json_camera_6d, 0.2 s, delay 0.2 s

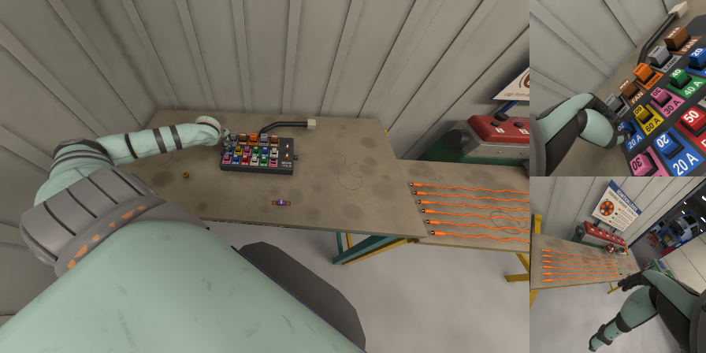R 591 154 126, 2 56 83, 87 -42 27, 81, tips 13 -10 103, 18 89 104, 3 90 105. L -151 -125 736, 3 53 85, -8 84 -53, 3, tips 13 -29 104, 13 -51 106, 6 -38 53. Base. Camera 599, -2 -56 -83
{"right": {"position": [0.591, 0.154, 0.126], "rotation": [-0.499, -0.713, 0.492, 0.866, -0.422, 0.267], "gripper": 0.081, "thumb": [0.013, -0.010, 0.103], "index": [0.018, 0.089, 0.104], "middle": [0.003, 0.090, 0.105]}, "left": {"position": [-0.151, -0.125, 0.736], "rotation": [0.996, 0.051, -0.067, -0.079, 0.845, -0.529], "gripper": 0.003, "thumb": [0.013, -0.029, 0.104], "index": [0.013, -0.051, 0.106], "middle": [0.006, -0.038, 0.053]}, "base": [0.000, 0.000, 0.000]}

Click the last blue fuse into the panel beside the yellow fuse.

{"right": {"position": [0.590, 0.154, 0.126], "rotation": [-0.499, -0.713, 0.492, 0.866, -0.422, 0.266], "gripper": 0.081, "thumb": [0.013, -0.010, 0.103], "index": [0.018, 0.089, 0.104], "middle": [0.003, 0.090, 0.105]}, "left": {"position": [-0.152, -0.124, 0.735], "rotation": [0.996, 0.051, -0.067, -0.079, 0.845, -0.530], "gripper": 0.021, "thumb": [0.013, -0.014, 0.104], "index": [0.013, -0.063, 0.106], "middle": [0.006, -0.037, 0.057]}, "base": [0.000, 0.000, 0.000]}
